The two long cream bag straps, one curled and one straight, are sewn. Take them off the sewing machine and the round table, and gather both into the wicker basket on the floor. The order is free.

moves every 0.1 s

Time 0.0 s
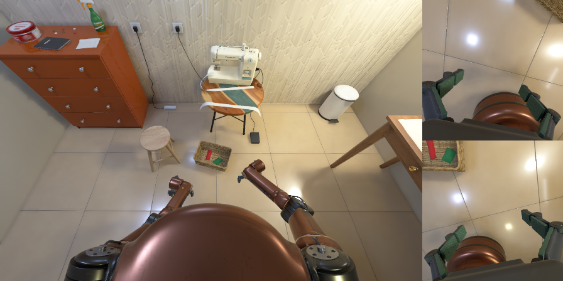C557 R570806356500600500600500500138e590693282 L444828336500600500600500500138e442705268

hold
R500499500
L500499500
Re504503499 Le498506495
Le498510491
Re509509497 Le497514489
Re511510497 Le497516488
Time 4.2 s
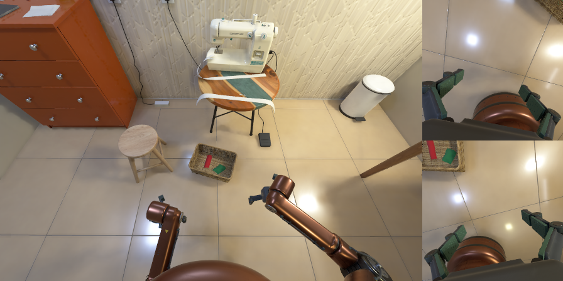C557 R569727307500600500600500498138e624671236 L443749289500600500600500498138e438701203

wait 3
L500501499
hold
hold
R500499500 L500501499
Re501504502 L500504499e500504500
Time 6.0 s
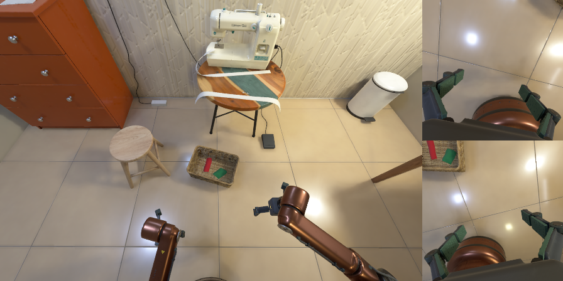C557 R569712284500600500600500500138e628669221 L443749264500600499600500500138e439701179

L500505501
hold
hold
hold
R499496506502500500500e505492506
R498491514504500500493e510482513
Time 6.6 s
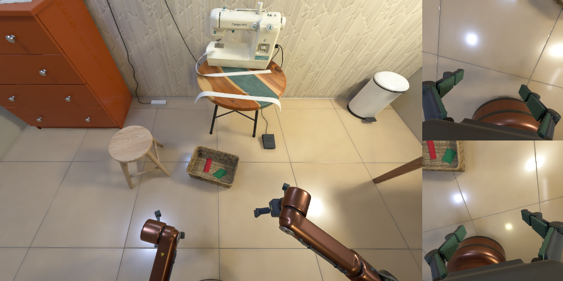C557 R569710283500600500600500500138e629668220 L444748263500600500600500500138e439701177

R497483525507500500500e515470522
R495477534510500500486e516464528
R495471545513500500500e510469530
R494466552516500500491
R493462558517500500500
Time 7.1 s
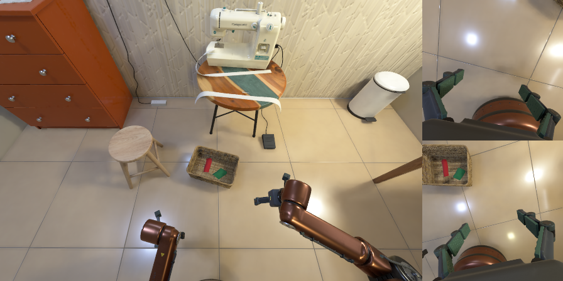C557 R568701297501599514600499499121e633657231 L444748263500600500600500500138e439701177

R493460560518500500490
R493459562518500500500
R492459561519500501490
R492459561519501501500
R492460561519501500489
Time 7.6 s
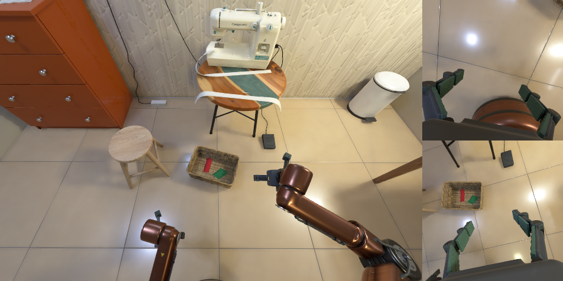C557 R565686321501593537600500499104e629654242 L444748263500600500600500500138e440701177

R493460562519501500500
R493461563519500500488
R492463564519500500500
R491465565519500500492
R491467566519500500500e482496524
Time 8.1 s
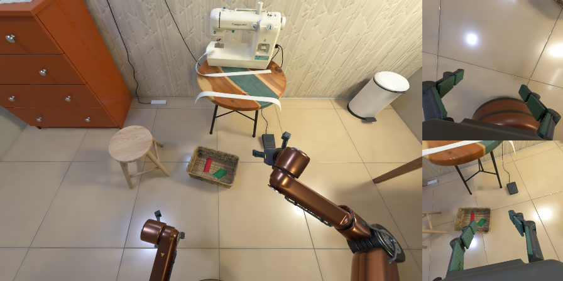C557 R562671346501581559600500498085e622652252 L444748263500600500600500500138e439701177

R490469567520500499500e480497523
R490473568520501499500e478498523
R489476568520501500500
R488481569519501500500
R487486570519500500500
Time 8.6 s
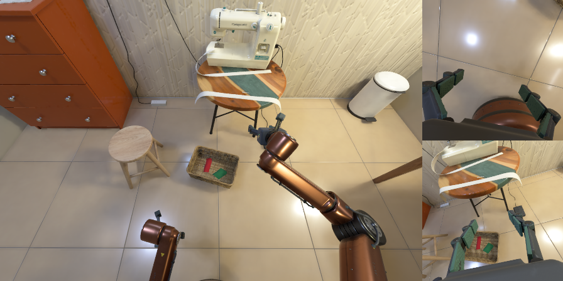C557 R558660373502564577600500497085e613651262 L444748263500600500600500500138e440701177

R487490571518500499500
R487493571518500499500e464504522
R489496570516500499500e462501523
R490499568514500499500e461498523
R493503565511500500500e459495523
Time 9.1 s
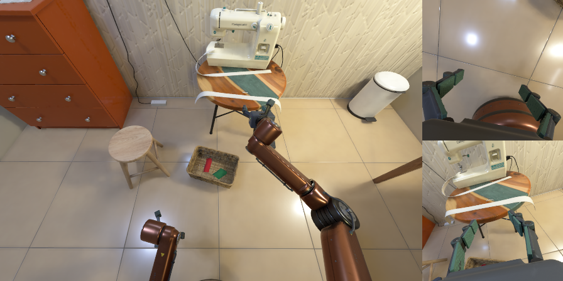C557 R553657401503546589600500496085e599651272 L444748263500600500600500500138e440701177

R495506561508500500500e458491524
R498509556e459488523
R500510550503500500500e460485522
R501510540e465485518
R501508530e472487514
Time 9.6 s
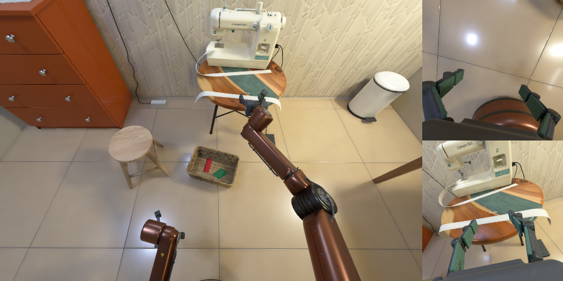C557 R552660423503540592600500496085e582646281 L444748263500600500600500500138e440701177

R501505518e482491508
hold
hold
hold
hold
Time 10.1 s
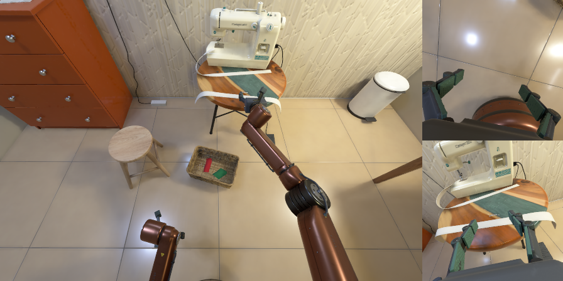C557 R552661428503540592600500496085e578644283 L444748263500600500600500500138e440701177

hold
R503503504500501500500
R507507509500503500500
R513511516500505500500
R516513519499506500500
R513511515499505500500e477484510
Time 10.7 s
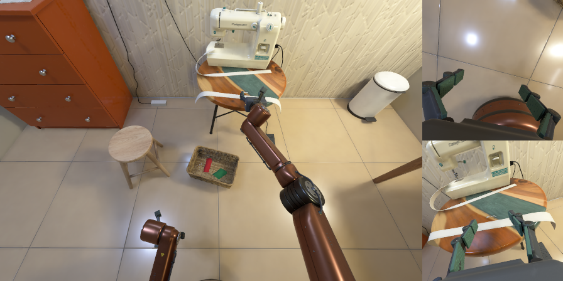C557 R556664432507540591600500492085e572642285 L444748263500600500600500500138e440701177

Re492485507
Re506486504
Re512486503
Re513485503
Re513484503
